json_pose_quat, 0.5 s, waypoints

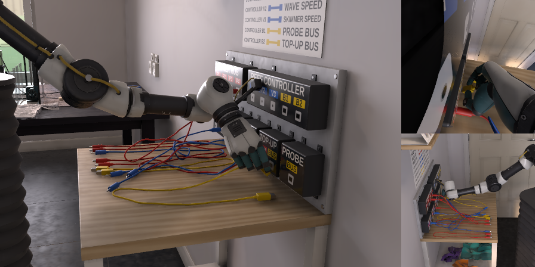R 493 -641 46, 38 -30 -88, -62 -79 0, 4, tips 14 33 107, 18 59 110, 7 45 62, -10 44 55, -22 42 50. Base. Camera -252 -1156 373, 69 68 -26, 70 -71 1
{"arm": {"position": [0.493, -0.641, 0.046], "rotation": [0.081, 0.915, -0.317, 0.235], "gripper": 0.004, "thumb": [0.014, 0.033, 0.107], "index": [0.018, 0.059, 0.110], "middle": [0.007, 0.045, 0.062], "ring": [-0.010, 0.044, 0.055], "little": [-0.022, 0.042, 0.050]}, "base": [0.000, 0.000, 0.000]}

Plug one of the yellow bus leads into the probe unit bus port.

{"arm": {"position": [0.492, -0.641, 0.046], "rotation": [0.081, 0.915, -0.318, 0.234], "gripper": 0.000, "thumb": [0.019, 0.047, 0.099], "index": [0.021, 0.043, 0.100], "middle": [0.007, 0.046, 0.061], "ring": [-0.011, 0.045, 0.054], "little": [-0.022, 0.042, 0.049]}}
